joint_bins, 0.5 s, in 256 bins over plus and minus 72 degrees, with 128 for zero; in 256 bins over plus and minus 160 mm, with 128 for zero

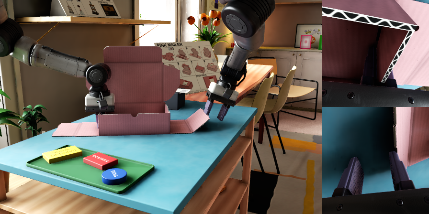R joints 15 45 -40 67 75 -66 -18, 392 -407 45, -11 33 -94, -28 89 35, 44. L joints 27 10 -89 80 28 -73 97, 277 -28 17, 1 0 -100, -29 96 0, 3. Torso joints 553. Base. Camera -698 -441 341, 95 20 -25, 20 -98 0

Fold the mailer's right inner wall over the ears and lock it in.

126 127 126 134 131 129 132 122 128 127 128 127 128 128 128 0 128 128 128 128
